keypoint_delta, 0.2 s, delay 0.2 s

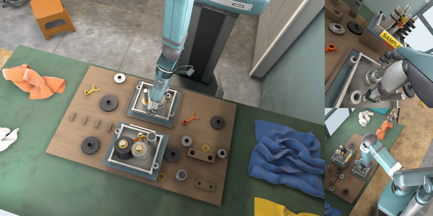R 8 786 371, 0 100 0, -51 0 -86, 87, tips 15 -4 125, 24 98 126, 7 98 126. Base. Camera 858, 3 92 40, 100 -3 0

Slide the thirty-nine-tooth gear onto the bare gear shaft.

R498440500500501500499500500t500500500i501500500m500500500 B500500500
